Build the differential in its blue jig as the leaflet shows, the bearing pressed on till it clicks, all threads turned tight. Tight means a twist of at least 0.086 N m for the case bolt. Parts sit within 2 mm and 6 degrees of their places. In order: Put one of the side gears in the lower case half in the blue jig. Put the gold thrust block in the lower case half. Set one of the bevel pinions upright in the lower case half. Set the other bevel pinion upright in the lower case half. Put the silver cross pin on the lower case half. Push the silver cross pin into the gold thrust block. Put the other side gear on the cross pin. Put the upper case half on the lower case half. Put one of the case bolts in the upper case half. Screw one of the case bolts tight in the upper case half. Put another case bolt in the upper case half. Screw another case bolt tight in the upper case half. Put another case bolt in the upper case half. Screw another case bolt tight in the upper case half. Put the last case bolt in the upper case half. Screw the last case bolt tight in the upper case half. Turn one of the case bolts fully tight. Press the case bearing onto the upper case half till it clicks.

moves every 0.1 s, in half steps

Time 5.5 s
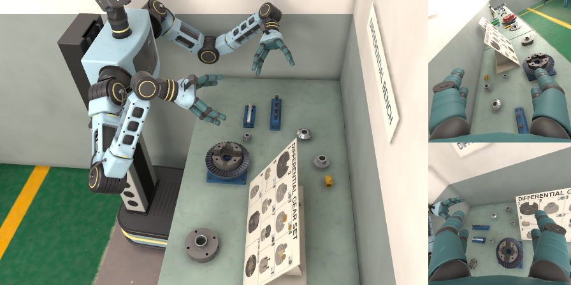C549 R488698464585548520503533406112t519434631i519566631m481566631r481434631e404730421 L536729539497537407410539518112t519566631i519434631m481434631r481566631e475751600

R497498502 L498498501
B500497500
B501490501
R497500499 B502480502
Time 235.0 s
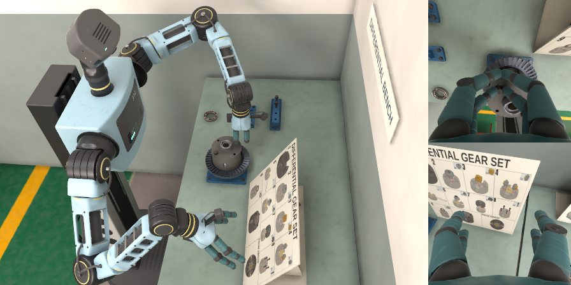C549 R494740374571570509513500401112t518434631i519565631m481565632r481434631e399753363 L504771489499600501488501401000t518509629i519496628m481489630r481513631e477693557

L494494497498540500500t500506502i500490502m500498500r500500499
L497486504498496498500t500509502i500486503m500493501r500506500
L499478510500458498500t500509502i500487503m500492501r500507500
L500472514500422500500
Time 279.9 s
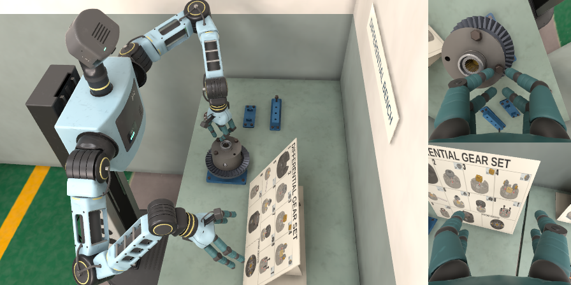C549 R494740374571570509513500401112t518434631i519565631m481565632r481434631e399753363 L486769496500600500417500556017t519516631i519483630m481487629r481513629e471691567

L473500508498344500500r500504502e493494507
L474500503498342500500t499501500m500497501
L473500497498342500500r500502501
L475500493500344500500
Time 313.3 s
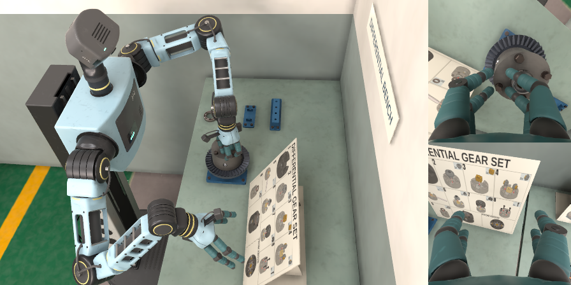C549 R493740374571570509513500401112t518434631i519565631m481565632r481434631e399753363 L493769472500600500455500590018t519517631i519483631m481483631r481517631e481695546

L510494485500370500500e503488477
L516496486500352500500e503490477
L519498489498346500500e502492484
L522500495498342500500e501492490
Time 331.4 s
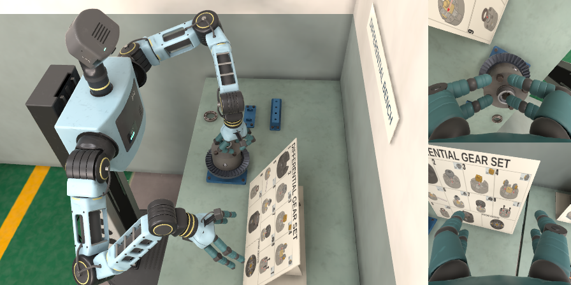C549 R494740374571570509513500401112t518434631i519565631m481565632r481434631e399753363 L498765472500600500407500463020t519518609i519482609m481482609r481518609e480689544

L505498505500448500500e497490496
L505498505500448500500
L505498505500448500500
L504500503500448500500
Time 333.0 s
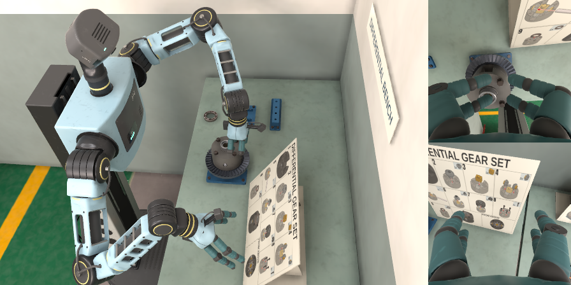C549 R494740374571570509513500401112t518434631i519565631m481565632r481434631e399753363 L502765474500600500479500402021t519519610i519481609m481481609r481519609e479686543

hold
L498500502
hold
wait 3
L498510500500512500500i500501500m500501500r500499500
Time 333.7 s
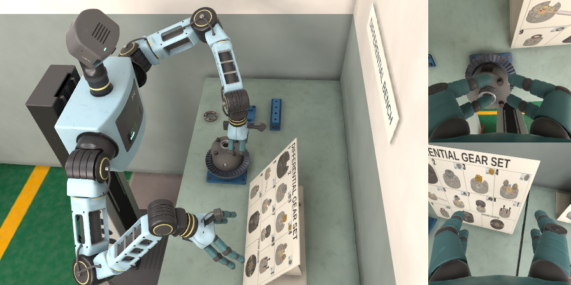C549 R494740374571570509513500401112t518434631i519565631m481565632r481434631e399753363 L502765474500600500481500402021t519519610i519481609m481481609r481519609e479686543

L498524498500526500500
L495544495500548500500
L495558493500562500500
L495556493500556498500
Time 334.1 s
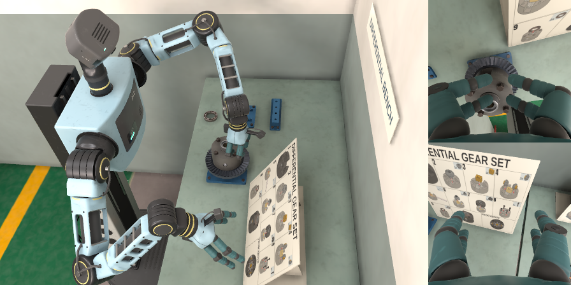C549 R494740374571570509513500401112t518434631i519565631m481565632r481434631e399753363 L501771473500600500461500408020t519519610i519482609m481482609r481518609e480689541

L496546497498540498500t500494500i500505500m500505500r500495500
L496528499
Lt500494499i500505500m500505500r500495500
hold
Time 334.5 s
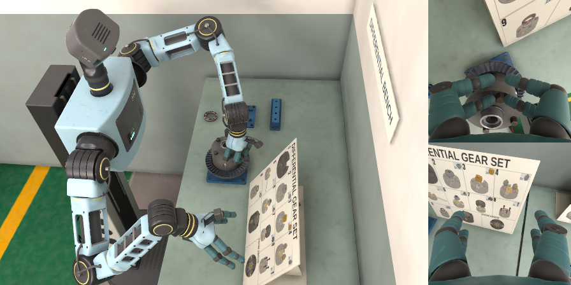C549 R493740374571570509513500401112t518434631i519565631m481565632r481434631e399753363 L501776472500600499446500416011t519513610i519486609m481486609r481514609e481692540

Lt500497497i500504497m500504497r500495497
L499502504500500500500t500494495i500510492m500510492r500490492
Lt500491492i500515487m500515487r500484487
Lm500515487r500484487
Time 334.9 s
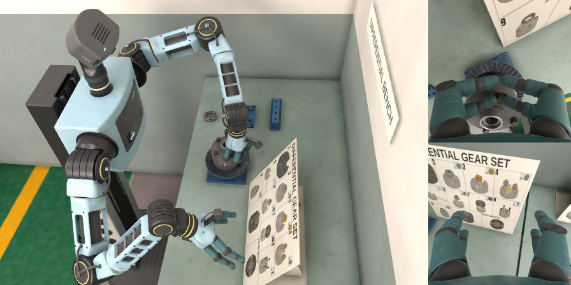C549 R494740374571570509513500401112t518434631i519565631m481565632r481434631e399753363 L501777472500600500446500416000t519507605i519495604m481489607r481512608e481693540

L498498502t500496497i500507495m500513489r500486489
Lt500499500i500501500m500509493r500489493
Lt500503501i500496502m500505496r500494496
Lt500506503i500492504m500501499r500499499
L498498502500508500500t500506503i500492504m500499500r500501500
L494498499500542500500t500503502i500496503m500502499r500497499
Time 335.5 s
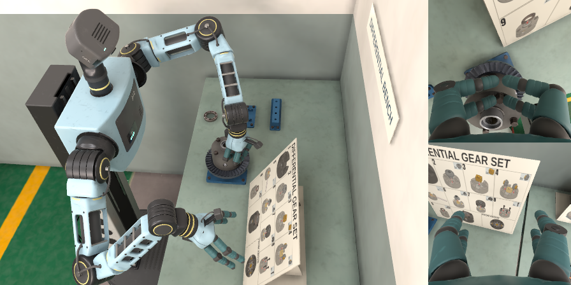C549 R494740374571570509513500401112t518434631i519565631m481565632r481434631e399753363 L501777472500600500445500416005t519512607i519490606m481488608r481513608e481693540

L489500493500580500500t500496497i500505496m500509494r500490493
L485500492500610500500t500490493i500513489m500515488r500484487e503508492
L481500492500624500500t500490493i500514489m500515487r500483486e501504496
L479498495500626500500t500494496i500509494
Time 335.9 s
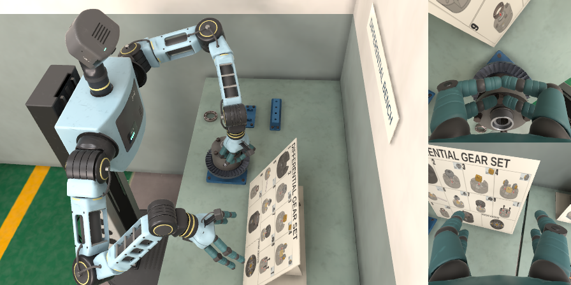C549 R494740373571570509513500401112t518434631i519565631m481565632r481434631e399753363 L499777470500600500412500453000t519507604i519496601m481489607r481512607e482693540

L480498499500618500500t500499499i500502500m500511492r500487491
L486498500500584500500t500502501i500497502m500507495r500492494
Lt500505503i500493505m500503499r500496498
Lt500506504i500490506m500499501r500500499
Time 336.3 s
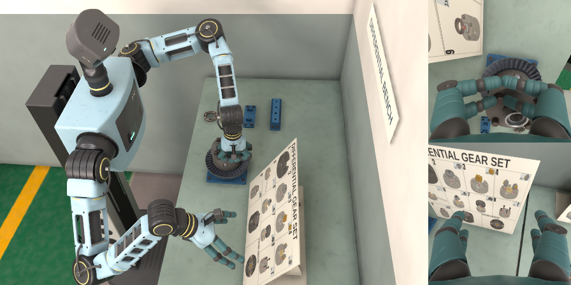C549 R493740374571570509513500401112t518434631i519565631m481565632r481434631e399753363 L497777469500600500400500502000t519509606i519494603m481488607r481512608e482694540

Lt500505503i500492505r500500499
L498496502t500504502i500494503m500499500r500501500
L498492502t500505501i500494502m500496501r500503501
Lt500505501i500494501m500495501r500504501
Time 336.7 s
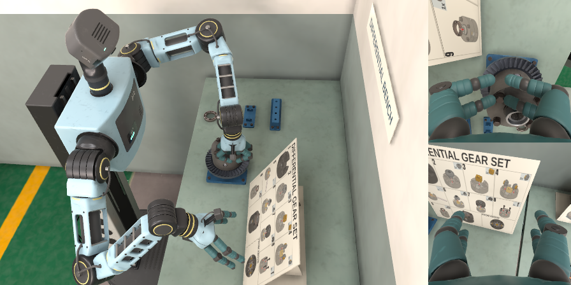C549 R494740374571570509513500401112t518434631i519565631m481565632r481434631e399753363 L497776470500600500400500505013t519515609i519486608m481486609r481515609e482694540

Lm500495501r500504501
Li500498500m500497500r500503500
L498498502
hold
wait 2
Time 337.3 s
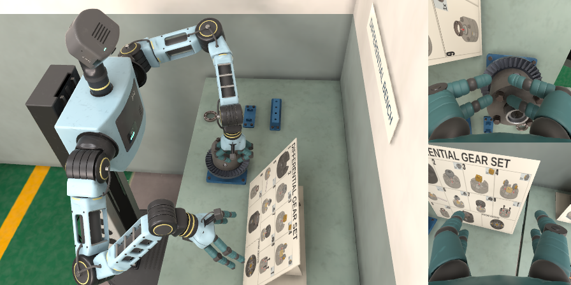C549 R494740374571570509513500401112t518434631i519565631m481565632r481434631e399753363 L497776470500600500400500505021t519519609i519481609m481482609r481519609e482694540

L499498504500488500500t500499500r500499500
L501498506500472500500
L505498507498444500500
L509498509498418500500
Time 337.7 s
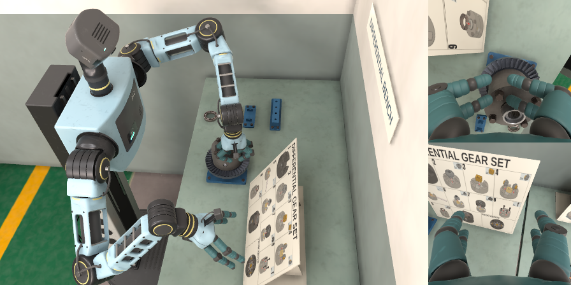C549 R494740374571570509513500401112t518434631i519565631m481565632r481434631e399753363 L497776470500600500401500487020t519518609i519481609m481482609r481518609e482694540

L512500511500398500500e498490500
L512500513500388500500
L512498513500384500500
L512498513500382500500
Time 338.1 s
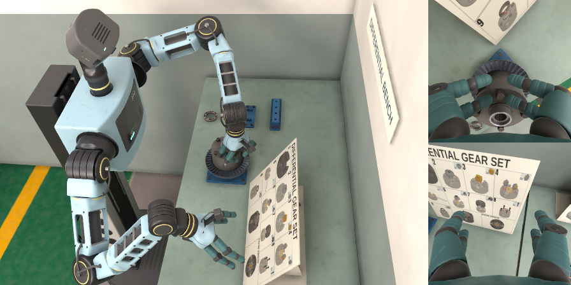C549 R494740374571570509513500401112t518434631i519565631m481565632r481434631e399753363 L500776472500600500426500433020t519518609i519481609m481482609r481518609e481692541

L512498513500388500500
L510500513500400500500
L507504509500424500500
L505508507500450498500t500495500i500505500m500505500r500495500e499494496
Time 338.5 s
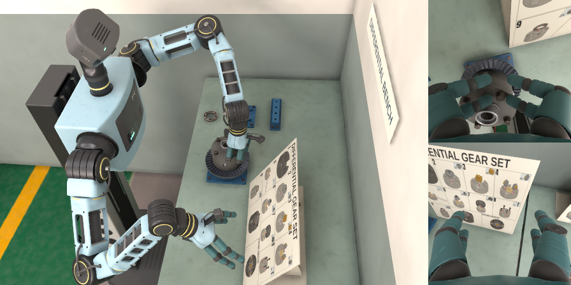C549 R494740374571570509513500401112t518434631i519565631m481565632r481434631e399753363 L501776473500600500469500405020t519518609i519482609m481482609r481518609e481692541

hold
L500504502500488500500t500495500i500505500m500505500r500495500
L498502502500496500500t500495500i500505500m500505500r500501500
Lt500495500i500505500m500505500r500501500
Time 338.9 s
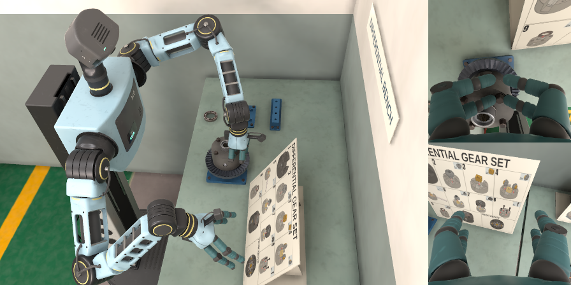C549 R493740374571570509513500401112t518434631i519565631m481565632r481434631e399753363 L502777473500600500477500403007t519511609i519487609m481487609r481514609e481691541

Lt500495500i500505500m500500501
Lt500495500i500505500m500499500
Lt500495500i500505500
Li500505500
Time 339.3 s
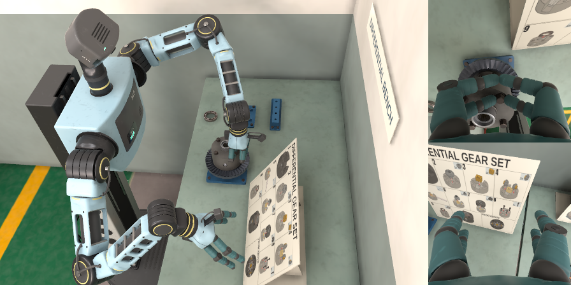C549 R493740374571570509513500401112t518434631i519565631m481565632r481434631e399753363 L502777473500600500477500403000t519506610i519492609m481487609r481515608e481691541

Lt500497497i500504496m500506497r500495497
L498500500500504500500t500500498i500501498m500503499r500498499
L496500499500526500500t500498498i500502498m500504499r500497499
L495500495500550500500
L493500491500568500500t500498499
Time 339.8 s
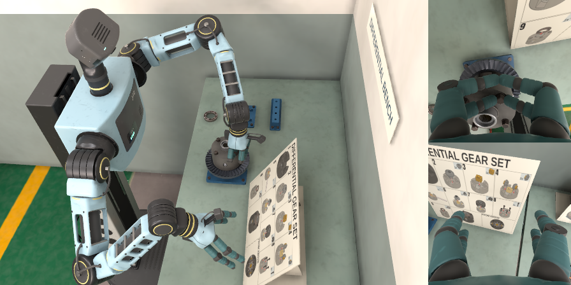C549 R494740374571570509513500401112t518434631i519565631m481565632r481434631e399753363 L502777473500600500467500406000t519505609i519493609m481489608r481514608e481691540

L493500491500576500500
L491500491500576498500
L491500491500572498500t500499499
L493500495500552500500
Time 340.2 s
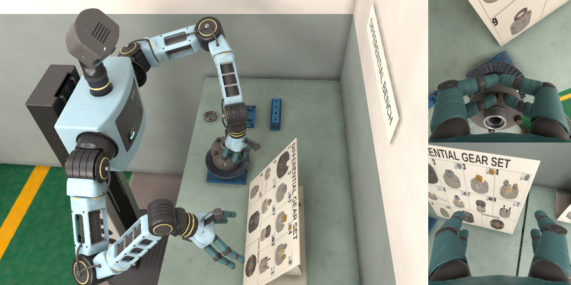C549 R493740374571570509513500401112t518434631i519565631m481565632r481434631e399753363 L501777471500600500432500427000t519505609i519492609m481488609r481514609e482693540

hold
Lt500499499i500502499
Li500501499
L498496500t500503499i500498499m500501499r500498499
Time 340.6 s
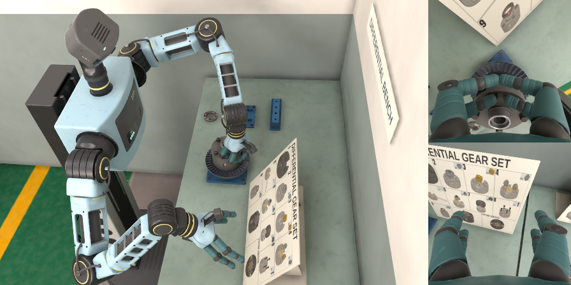C549 R493740374571570509513500401112t518434631i519565631m481565632r481434631e399753363 L500777471500600500423500436000t519505609i519493609m481488609r481515609e482693540

L498494500t500509500i500492500m500497500r500502500
L498492500t500513500i500489500m500494500r500504500
Lm500494500
L498496502r500503500
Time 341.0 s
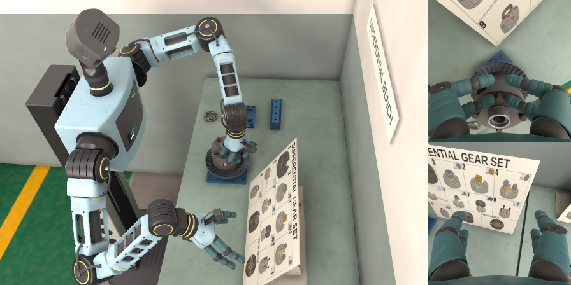C549 R494740374571570509513500401112t518434631i519565631m481565632r481434631e399753363 L500776471500600500423500436017t519517609i519484609m481484609r481517609e482693540

Lr500501500
hold
hold
hold
L498498502500490500500t500499500i500501500m500501500
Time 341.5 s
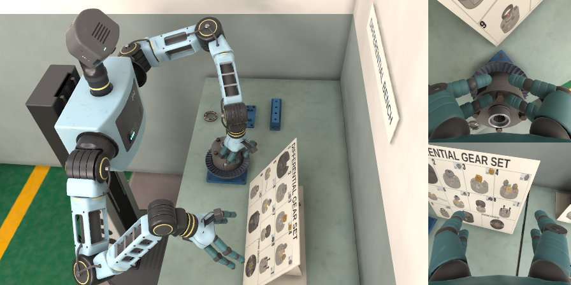C549 R494740374571570509513500401112t518434631i519565631m481565632r481434631e399753363 L500776471500600500423500436021t519519609i519481609m481481609r481519609e482693540

L501498504498476500500
L503498508498454500500
L504498512500434500500e497490504
L504498514500424500500e496486501
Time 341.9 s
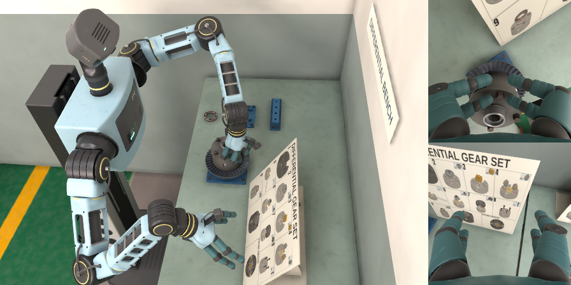C549 R494740374571570509513500401112t518434631i519565631m481565632r481434631e399753363 L501776472500600500442499419020t519518609i519482609m481482609r481519609e481693540

L504500514500426500500
L503504510500442498500
L501508506500462500500t500495500i500505500m500505500r500495500
L501508504
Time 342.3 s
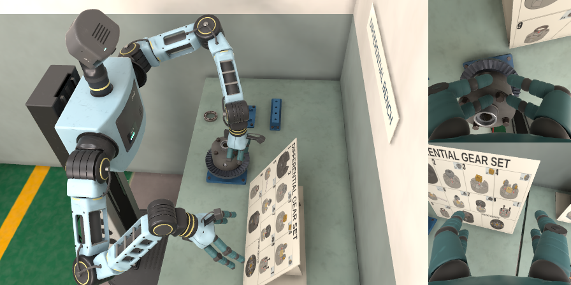C549 R493740374571570509513500401112t518434631i519565631m481565632r481434631e399754363 L501776473500600500469500405016t519516609i519484609m481484609r481517609e481691541

L501504504500492500500m500505500r500495500
Lt500495500i500505500m500505500r500495500
Lt500495500i500505500m500505500r500499500
Lt500495500m500499500r500501500
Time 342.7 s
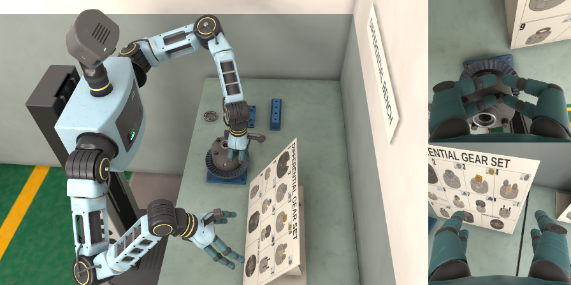C549 R493740374571570509513500401112t518434631i519565631m481565632r481434631e399754363 L502776473500600500471500404004t519510609i519490609m481488609r481514609e481691541

L498502502t500495500i500505500m500499500r500501500
Lt500495500i500505500
Li500505500
Lt500498498i500504497m500506497r500495497
Lt500500499i500501498m500503499r500497499
Lt500499499i500502498m500504499r500496499
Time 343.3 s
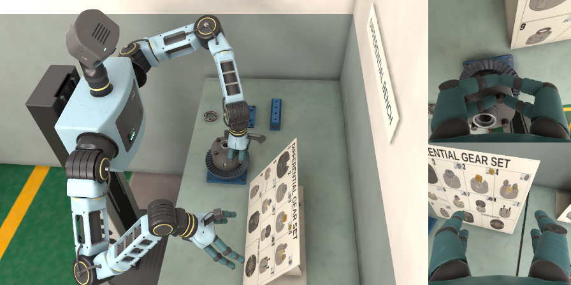C549 R494740374571570509513500401112t518434631i519565631m481565632r481434631e399754363 L502777473500600500471500404000t519506609i519493609m481488608r481514608e481691541

L498500500500504500500
L496500499500524500500
L495500495500548500500
L493500493500566500500
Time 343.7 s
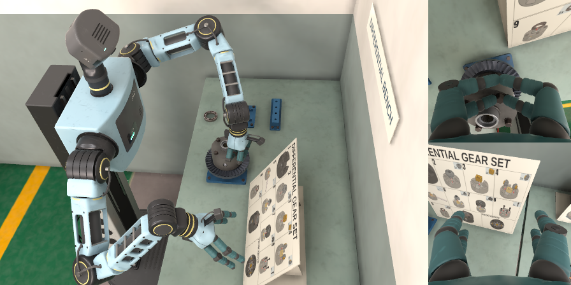C549 R494740374571570509513500401112t518434631i519565631m481565632r481434631e399754363 L501777472500600500458500409000t519506609i519493609m481488609r481513609e481692540

L491500491500576498500
L491500491500576498500
L491502493500572498500
L493502495500552500500
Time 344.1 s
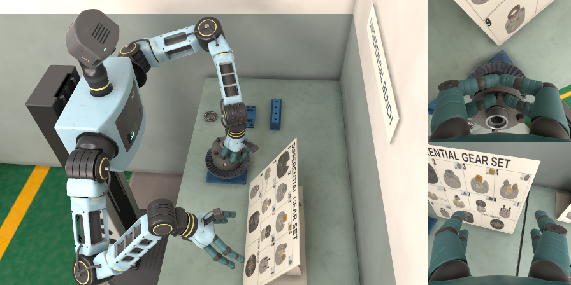C549 R493740374571570509513500401112t518434631i519565631m481565632r481434631e399754363 L500776471500600500426500433000t519506609i519493609m481488609r481514609e482693540

hold
hold
Lt500499499
L500498500t500502500i500499500m500502499r500499499
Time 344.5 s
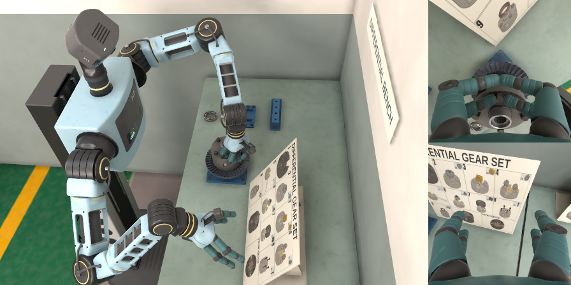C549 R493740374571570509513500401112t518434631i519565631m481565632r481434631e399754363 L500776471500600500421500439000t519506609i519493609m481488609r481514609e482693540

L500494500t500508500i500493500m500497500r500502500
Lt500512500i500489500m500494500r500504500
Li500490500m500494500r500504500
Lr500504499
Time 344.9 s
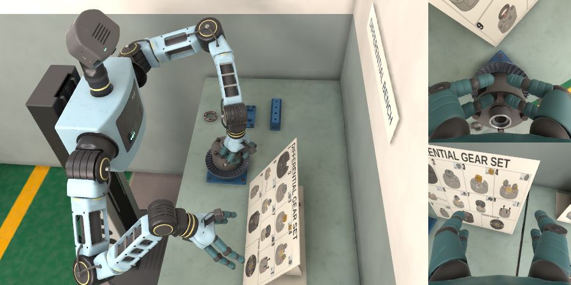C549 R494740373571570509513500401112t518434631i519565631m481565632r481434631e399754363 L500776470500600500420500439017t519517609i519484609m481483609r481517609e482693540

Lr500502500
hold
L498498502
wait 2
L497482504
L491470511500498500500
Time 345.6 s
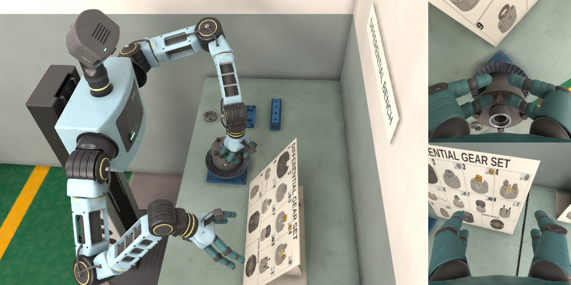C549 R494740374571570509513500401112t518434631i519565631m481565632r481434631e399754363 L500775470500600500420500439020t519518609i519482609m481481610r481519609e482693540

L469466536500492500500e485470542
L444476566500486500500e477468568
L421486591500480500500
L411494603500476500500
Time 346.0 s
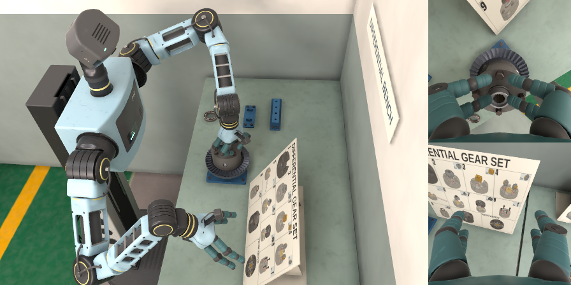C549 R494740374571570509513500401112t518434631i519565631m481565632r481434631e399754363 L494771478501600500424500435020t519518609i519482609m481481610r481519609e479688549

L411500603500476502500
L418504594500478502500
L440514567500484502500
L463524539
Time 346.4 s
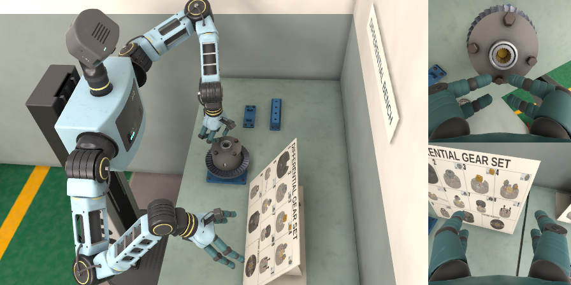C549 R493740374571570509513500401112t518434631i519565631m481565632r481434631e399754363 L481771493501600499433500426020t519518609i519482609m481481610r481519609e472687564

L482522519
hold
hold
hold
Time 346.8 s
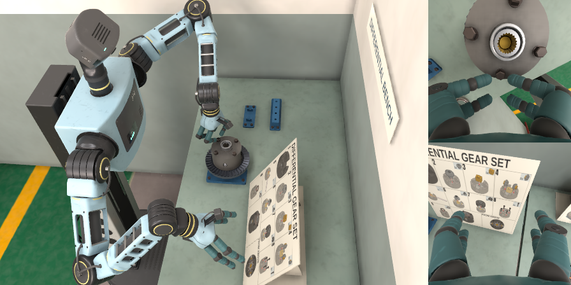C549 R494740374571570509513500401112t518434631i519565631m481565632r481434631e399753363 L479774495500600499434500425020t519518609i519482609m481481610r481519609e471689565

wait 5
L498500500
L500500500
hold
hold
hold
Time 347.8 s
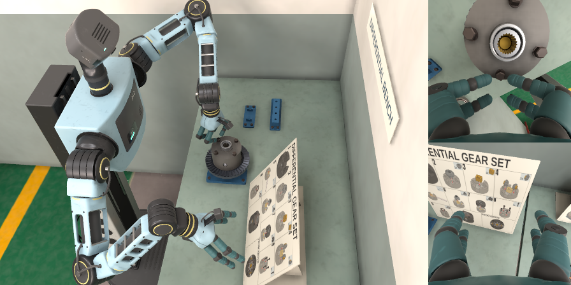C549 R494740374571570509513500401112t518434631i519565631m481565632r481434631e399753363 L479774495500600500434500425020t519518609i519482609m481481610r481519609e471689565

hold
L496504501500492500500m500501500r500499500
L496508499500486500500
L496512499500486500500
L498514498500488500500t500495500i500505500m500505500r500495500
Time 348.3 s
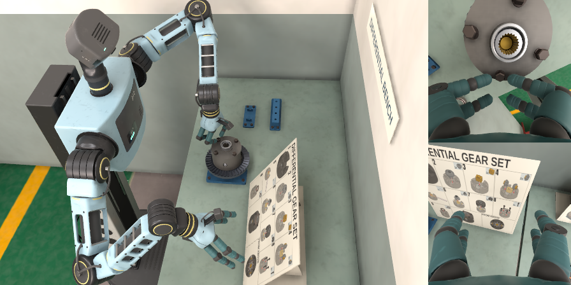C549 R494740374571570509513500401112t518434631i519565631m481565632r481434631e399753363 L479775495500600500438500422020t519518609i519482609m481482609r481518609e472689564

Lm500505500r500495500
L498506502t500495500i500505500m500505500r500495500
Lt500495500i500505500m500505500r500495500
L498502502t500498498i500503498m500504497r500497497
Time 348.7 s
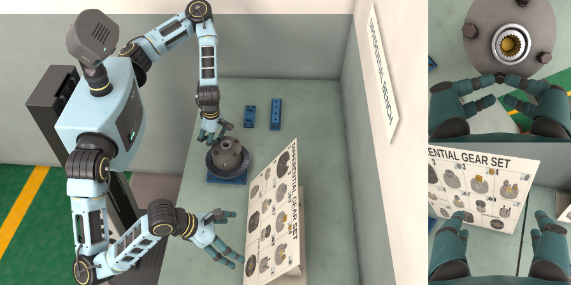C549 R493740374571570509513500401112t518434631i519565631m481565632r481434631e399753363 L479777494500600500440500420010t519513609i519487609m481487609r481513609e472690564

Lt500494495i500510493m500510492r500490492
Lt500490491i500515486m500514486r500486487
Li500516486m500513488r500487488
Lt500488492i500516487m500510493r500490493
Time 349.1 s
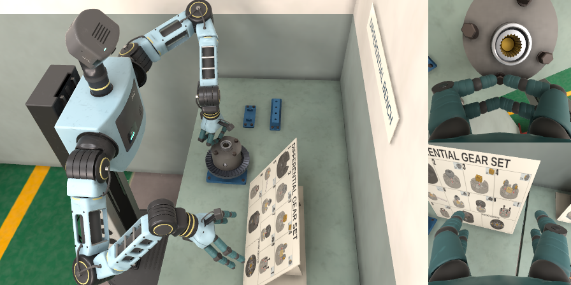C549 R494740374571570509513500401112t518434631i519565631m481565632r481434631e399753363 L479777494500600500440500420006t519512607i519489607m481495603r481505603e472690564

Lt500490494i500515490m500508496r500492496
L498498502500506500500t500489493i500515489m500508495e500494498
L503500506500530500500t500490493r500492495e498492502
L505500509500558500500t500492495i500511492m500505497r500495497
L510500511500580500500t500493497i500510494m500504498r500496498
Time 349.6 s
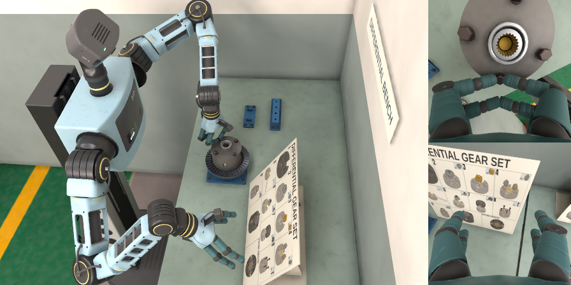C549 R493740374571570509513500401112t518434631i519565631m481565632r481434631e399753363 L479777495500600500431500428006t519512608i519489608m481495605r481505605e472689564

L512500511500590500500t500493496i500510493
L512500511500592500500r500496497
L511502509500584500500
L505502509500560500500i500510493m500504497
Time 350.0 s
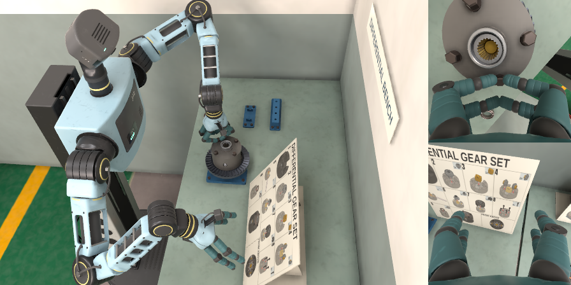C549 R494741373571570509513500401112t518434631i519565631m481565632r481434631e399753363 L482777495500600500405500468006t519512608i519489608m481494605r481506605e472690565

Lt500495497i500507495m500502498r500498498
hold
L499500510498506500500t500496498i500505497m500502499r500498499
L499496510t500499500i500502499m500501500r500499500
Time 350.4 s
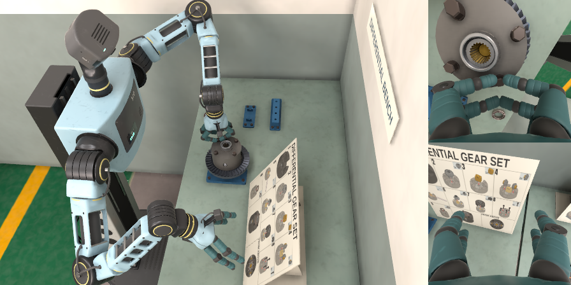C549 R493740373571570509513500401112t518434631i519565631m481565632r481434631e399753363 L482777495500600500402500482006t519512608i519489608m481494606r481506605e472690565

L499494510t500501500i500499500m500499500r500501500
Lt500503500i500497500m500497500r500503500
L499496506t500504499i500495500m500495500r500505500
Lt500506499i500493499m500491501r500509501
